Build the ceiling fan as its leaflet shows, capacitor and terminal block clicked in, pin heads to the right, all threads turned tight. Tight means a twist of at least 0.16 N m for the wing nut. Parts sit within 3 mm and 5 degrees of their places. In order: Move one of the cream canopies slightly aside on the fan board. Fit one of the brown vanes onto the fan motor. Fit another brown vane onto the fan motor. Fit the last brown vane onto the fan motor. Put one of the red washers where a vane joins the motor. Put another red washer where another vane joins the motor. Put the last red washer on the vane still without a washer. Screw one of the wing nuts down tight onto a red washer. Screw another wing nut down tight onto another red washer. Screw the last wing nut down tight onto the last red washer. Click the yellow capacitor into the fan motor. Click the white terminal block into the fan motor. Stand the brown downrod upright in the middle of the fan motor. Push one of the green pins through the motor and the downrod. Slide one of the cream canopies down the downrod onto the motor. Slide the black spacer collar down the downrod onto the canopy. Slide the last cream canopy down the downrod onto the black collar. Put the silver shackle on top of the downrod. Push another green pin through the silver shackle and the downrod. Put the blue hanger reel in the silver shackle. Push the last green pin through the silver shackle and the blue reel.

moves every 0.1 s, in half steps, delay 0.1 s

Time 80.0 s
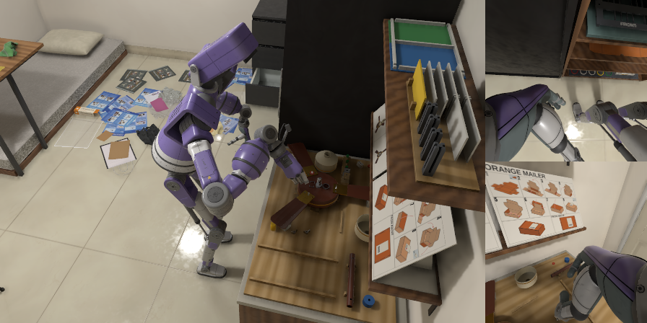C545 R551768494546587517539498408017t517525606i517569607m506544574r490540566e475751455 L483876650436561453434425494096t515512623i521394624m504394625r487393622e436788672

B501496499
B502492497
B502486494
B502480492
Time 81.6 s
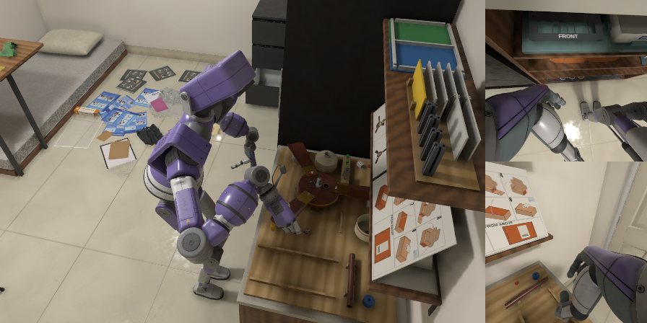C545 R541768439548587512528498404017t517525606i517569607m506544574r490540566e460751409 L490876601431561460434425501096t515512623i521394624m504394625r487393622e445788629

B502479492
B502484494
B501489496
B501494498
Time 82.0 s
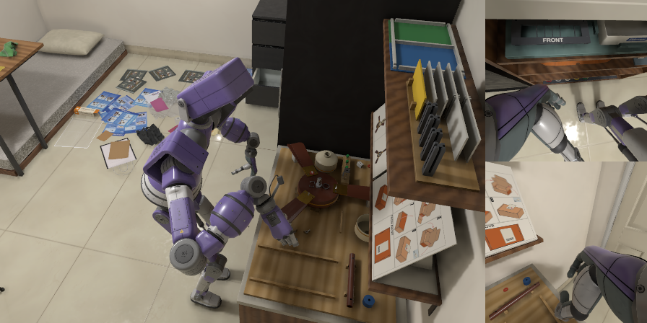C545 R538768428548587511526498403017t517525606i517569607m506544574r490540566e457751400 L490876592430561462434425503096t515512623i521394624m504394625r487393622e446788620

hold
hold
hold
hold
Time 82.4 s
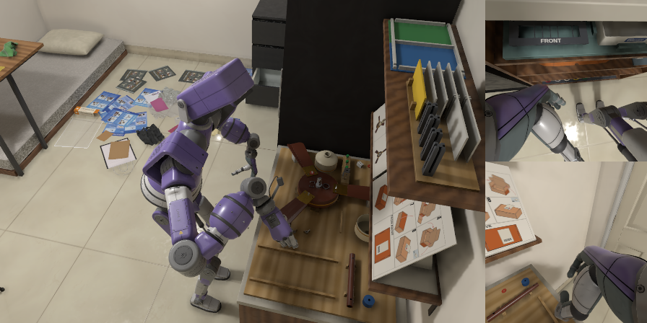C545 R538768428548587511526498403017t517525606i517569607m506544574r490540566e456751398 L491877591430561462434425503096t515512623i521394624m504394625r487393622e447788618

hold
hold
R500508500e502512501 L497506501
R500520500e505532503 L495516502e503510504
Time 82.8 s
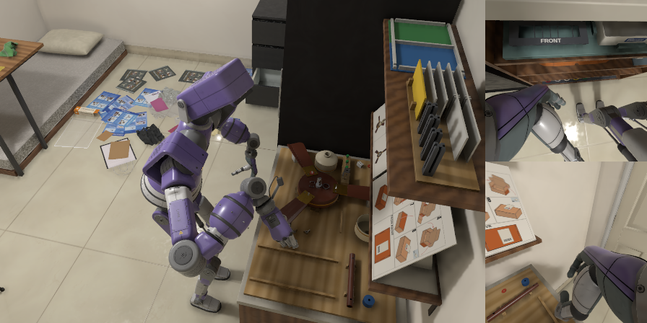C545 R537768428548587511526498403017t517525606i517569607m506544574r490540566e456751398 L490877591430561462434425503096t515512623i521394624m504394625r487393622e447788618

R500532500501500503500e511548504 L495526502501500503500e504518505
R500536500e515558501 L497532501e506526506
R502544501e515566501 L497542501e506534506
R500548500e511568501 L500548500e507538504
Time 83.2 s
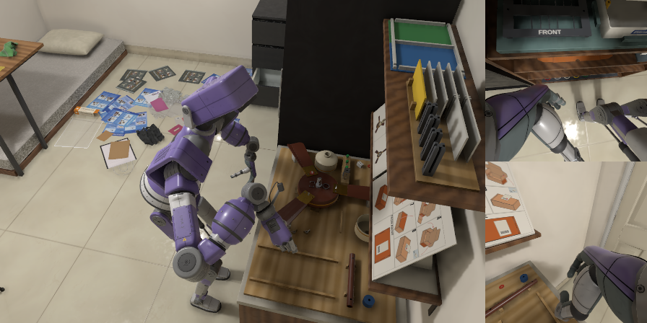C545 R538776428547588511526499403017t517525606i517569607m506544574r490540566e458761399 L489883591429559462435424503096t515512623i521394624m504394625r487393622e447792619

R500548500e508568502 L503550499e509540500
R500548500e507566504 L500548500e507542499
R500544500e508560502 L502544501e504538500
R500538500e511554501 L503538499e503536504
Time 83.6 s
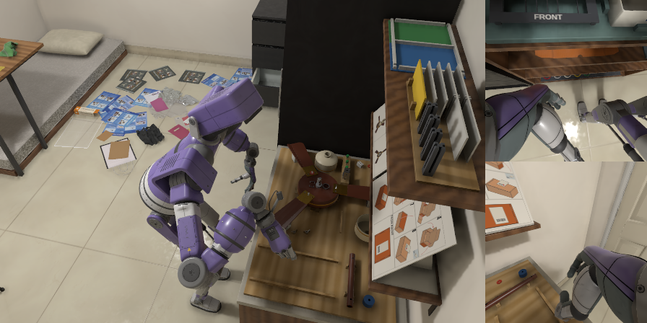C545 R538786427547588511526498403017t517525606i517569607m506544574r490540566e459775399 L489894591429560462435424503096t515512623i521394624m504394625r487393622e449800619

R500538500e511552501 L503538499e503536504
R500550500501500503500e506552501 L502540501e504536502
R500560500502500505500e504552502 L500544500e504538500
R502556501502500505500e503546499 L501540498e504536502
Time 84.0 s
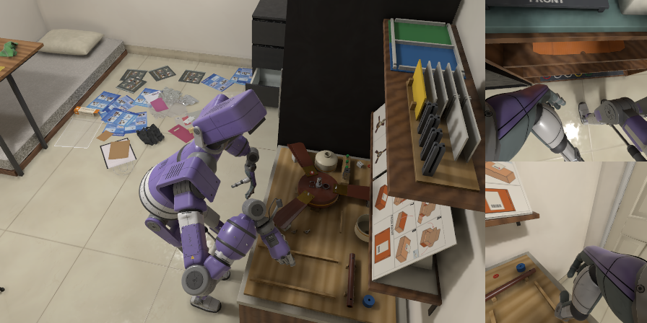C545 R537796428546588511526499403017t517525606i517569607m506544574r490540566e461787399 L489903591429560462435424502096t515512623i521394624m504394625r487393622e450808620

R500558500502500505500e503546499 L501542498e504536502
R501552498500500504500e503544499 L502538501e504534502
R500554500500500504500e502544501 L502540501e504536500
R500550500503500504500e502542501 L502538501e504534500
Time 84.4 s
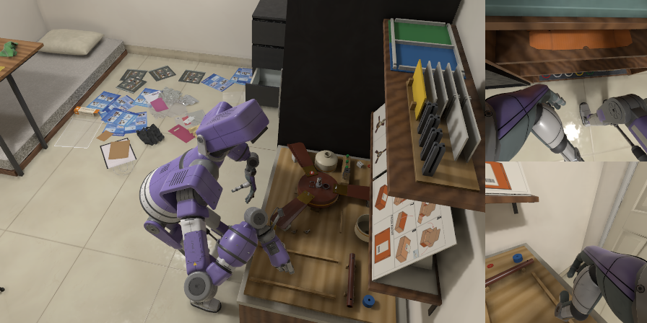C545 R537808427542590512526501403017t517525606i517569607m506544574r490540566e462797399 L489911591429560462435424503096t515512623i521394624m504394625r487393622e451816620

R500554500503500504500e500542500 L500542500e504536500
R500554500500500504500e503542499 L503542499e504536500
R500552500500500504500e504542500 L503540499e504536500
R502550501e504542500 L500540500e502534501
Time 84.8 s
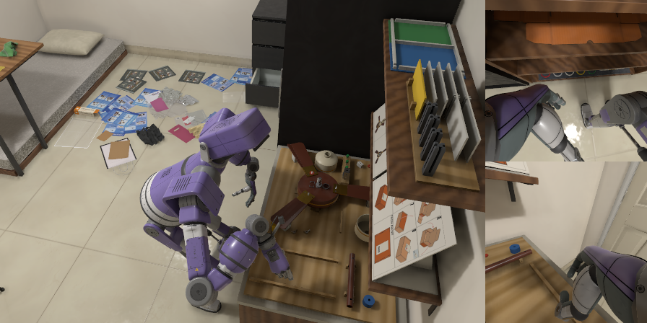C545 R537820428539591513526502403017t517525606i517569607m506544574r490540566e462806399 L490920591429560462435424503096t515512623i521394624m504394625r487393622e452824620

R503548499501500503500e504542500 L500540500e502534501
R501552498502500505500e504544500 L501542498e504536500
R503554499502500505500e503544499 L503542499e504536500
R502554501e503544499 L502542501499500497500e504536500
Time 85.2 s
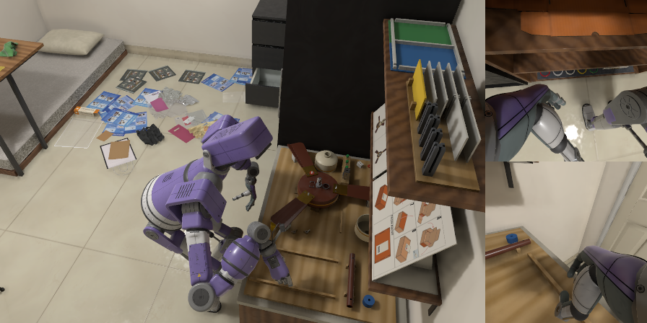C545 R538831427537592513526504403017t517525606i517569607m506544574r490540566e462816399 L490929591429560462435424502096t515512623i521394624m504394625r487393622e453832620

R502548501501500503500e505542498 L500538500e503532504
R501538498501500503500e511540497 L500528500e502526508
R501524498501500503500e508526498 L503518499e503516506
R500510500 L503508499
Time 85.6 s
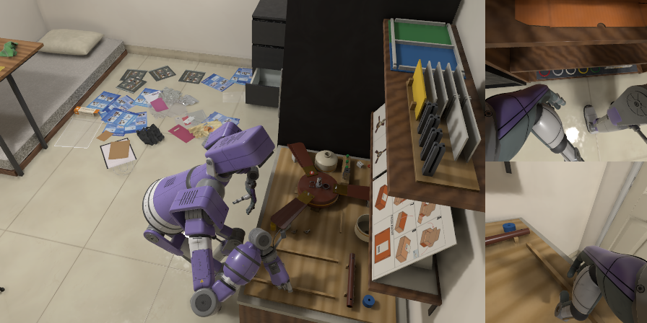C545 R538841427534593514526505404017t517525606i517569607m506544574r490540566e464825399 L490937591430561462434425503096t515512623i521394624m504394625r487393622e453839621

hold
hold
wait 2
R500502500
R502502501500498500500
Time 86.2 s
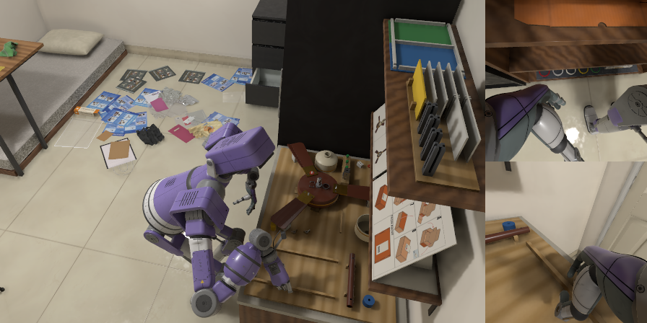C545 R538841427534593514526505404017t517525606i517569607m506544574r490540566e464826399 L491937591430561462434425503096t515512623i521394624m504394625r487393622e454840621

R509500505501494503500
R520500513500486504500
R531498523499476506500e530496503
R540494531498468508500e538488500
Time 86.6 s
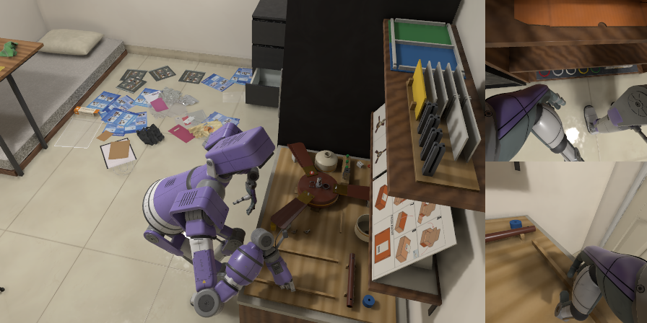C545 R541841430531594516533506406017t517525606i517569607m506544574r490540566e466827399 L491937591430561462434425503096t515512623i521394624m504394625r487393622e454840621

R547490535497462510500e548484503
R553486540494456511500e554478505
R557480547493450510500e559472505
R557474549491448509500e561464506
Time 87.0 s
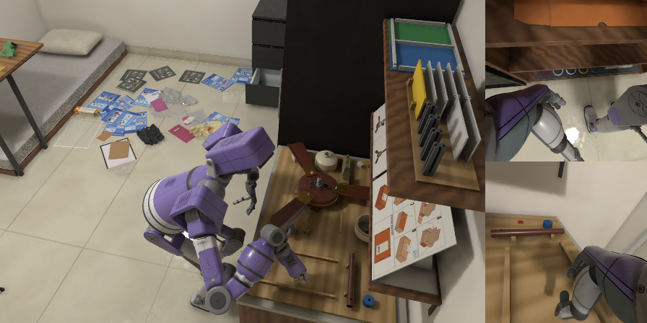C545 R551839438518596520559506419017t517525606i517569607m506544574r490540566e476823400 L491937591430561462434425503096t515512623i521394624m504394625r487393622e454840621

R557468549488446509500e561458508
R553464545485448508500e557452508
R549464540484452505500e552450510
R543462535485456503500e544448510
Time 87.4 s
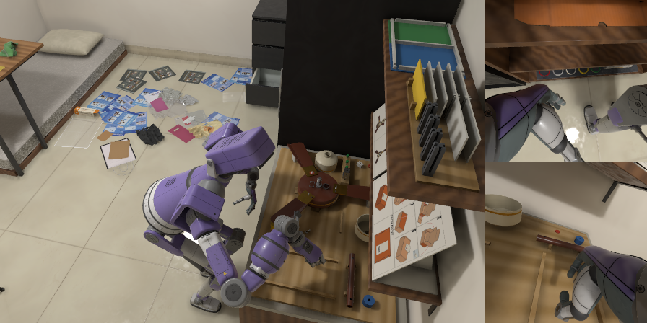C545 R562832448504599514585504447017t517525606i517569607m506544574r490540566e490814402 L491937591430561462434425503096t515512623i521394624m504394625r487393622e454840621

R537462529485460503500e535448507
R530468521486468501500e526454507
R524474515487476500500e519462506
R515480510491484500500e513474505
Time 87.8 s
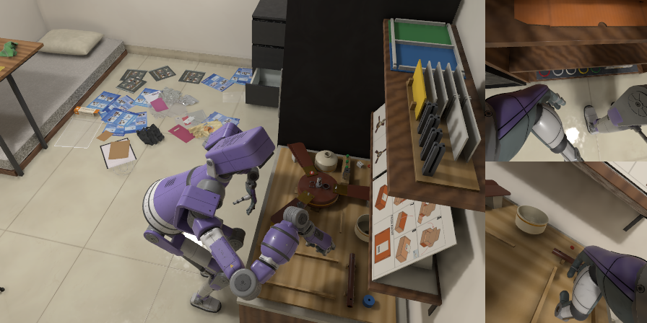C545 R569825453500600503596501472017t517525606i517569607m506544574r490540566e498803405 L491937591430561462434425503096t515512623i521394624m504394625r487393622e454840621

R508488507496490500500e506486501
hold
hold
hold
hold
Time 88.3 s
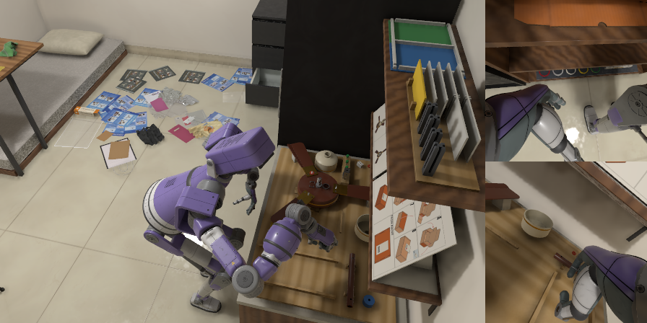C545 R571823454500600500598500478017t517525606i517569607m506544574r490540566e500800405 L491937591430561462434425503096t515512623i521394624m504394625r487393622e454840621

R488488484503502495500t500499500i500502500
R475472466508504489500
R467442460509504487500
R468418462507502490500
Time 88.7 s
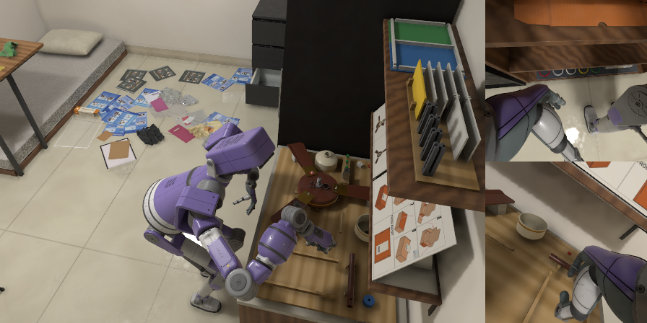C545 R567818450505600504597496476018t517524606i517570607m506544574r490540566e495799402 L491937591430561462434425503096t515512623i521394624m504394625r487393622e454840622

R479408468506502494500
R488408471
R504426475501500498500e505466503
R521448477e512474507
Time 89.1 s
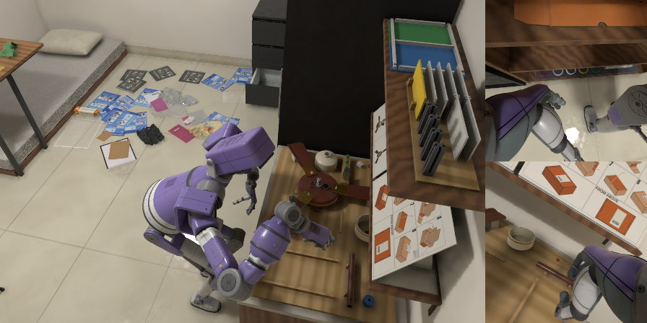C545 R564799443510599507596492475019t517524606i517571607m506544574r490540566e490793399 L490937591430561462434425503096t515512623i521394624m504394625r487393622e454840622

R550482475499500502500e528486515
R577510471497500505500
R588544477495500504500
R587570482495500504500
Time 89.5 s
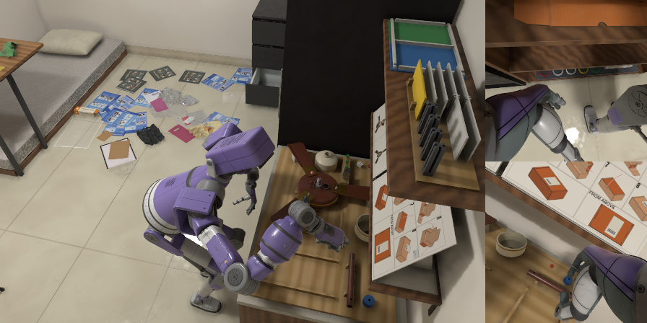C545 R576796438507600506597494475019t517524606i517571607m506544574r490540566e496790402 L491937591430561462434425503096t515512623i521394624m504394625r487393622e454840621

R584582484496498503500
R576578486496498503500
R559564491
R547556494497500501500
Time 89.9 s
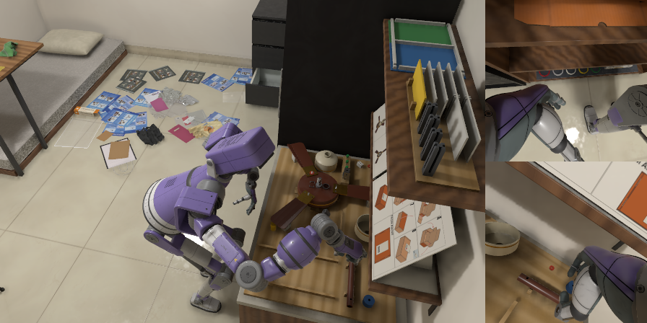C545 R593812435504600504597497476019t517524606i517571607m506544574r490540566e504795408 L491937591430561462434425503096t515512623i521394624m504394625r487393622e454840621

R545558493497500501500e520514518
R549562494497500501500
R551562494497500501500
R549564494
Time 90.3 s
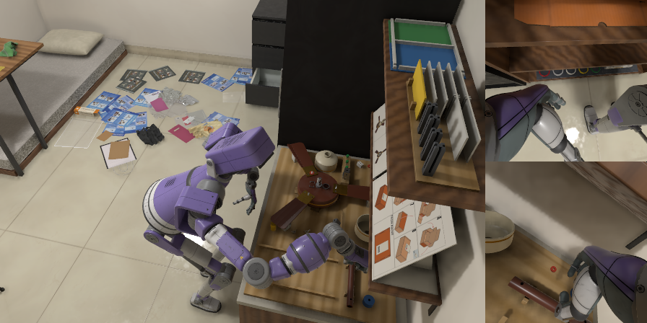C545 R603825433503600502597498476019t517524606i517571607m506544574r490540566e509799412 L490937591430561462434425503096t515512623i521394624m504394625r487393622e454840621

R547562494497500501500
R546562495
R545562497499500502500
R544562494499498502500
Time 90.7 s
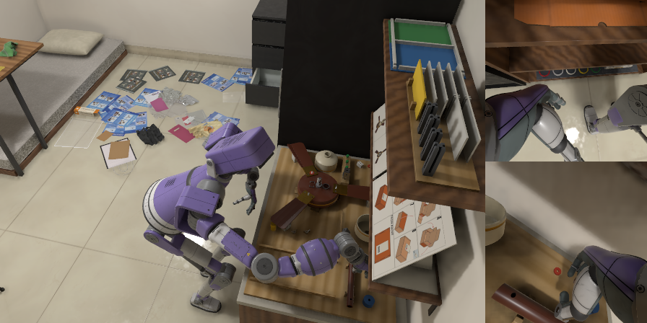C545 R613838432501600501597499477019t517524606i517571607m506544574r490540566e515803420 L491937591430561462434425503096t515512623i521394624m504394625r487393622e454840621

R537550495497498501500
R526538498
R513520500
hold
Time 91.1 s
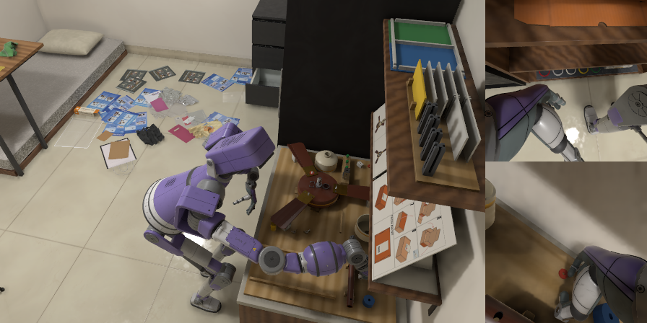C545 R620848431500600500597500478019t517524606i517571607m506544574r490540566e521806428 L491937591430561462434425503096t515512623i521394624m504394625r487393622e454840621

hold
hold
R515502501
R528504504
R530504507
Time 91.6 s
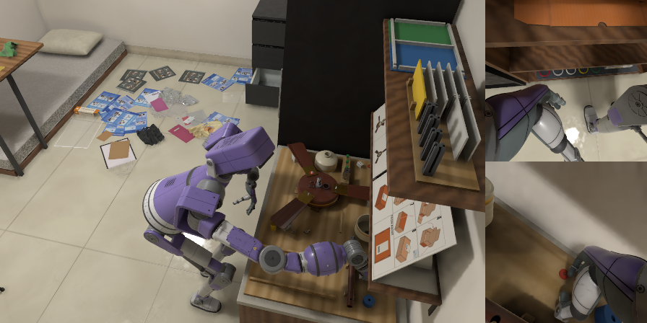C545 R621849431500600500597500477019t517524606i517571607m506544574r490540566e523806431 L490937591430561462434425503096t515512623i521394624m504394625r487393622e454840621

R522506505
R512504502
hold
hold
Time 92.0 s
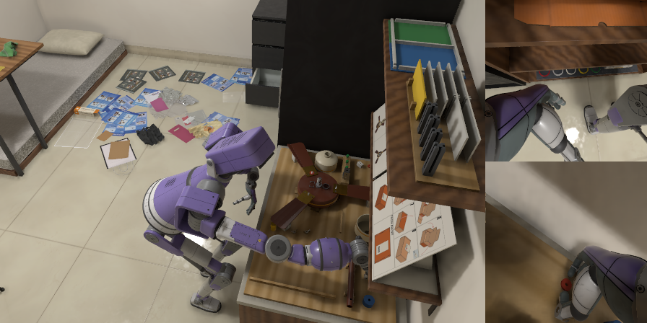C545 R626850432500600500597500477018t517524606i517571607m506544574r490540566e527803439 L491937591430561462434425503096t515512623i521394624m504394625r487393622e454840621

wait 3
R500502500
hold
hold
Rt500503500i500498500
Rt500505500i500495500
hold
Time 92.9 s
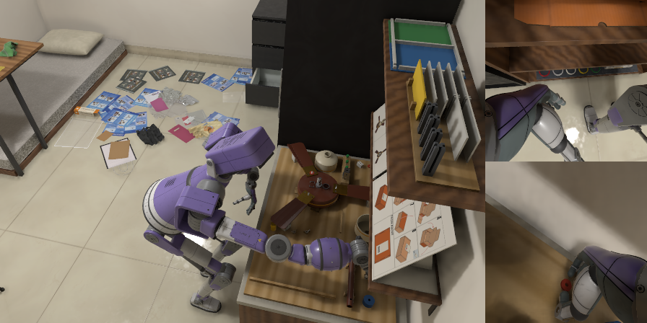C545 R626850432500600500597500477018t517524606i517570607m506544574r490540566e527803439 L490937591430561462434425503096t515512623i521394624m504394625r487393622e454840621

Ri500496501
Ri500496501
Rt500501500i500495500
Rt501502500i501495500
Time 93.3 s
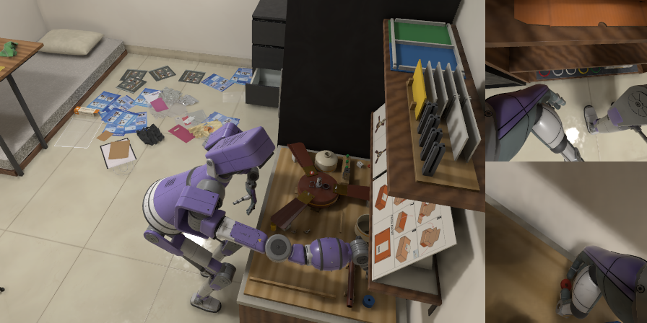C545 R626850432500600500597500477011t517529606i517566608m506544574r490540566e527803439 L490937591430561462434425503096t515512623i521394624m504394625r487393622e454840621

Rt501503500i501495500
Rt500502500i500498500
Rt500501499i500498499r500500499
Rt500502498i500496498m500500497r500500497
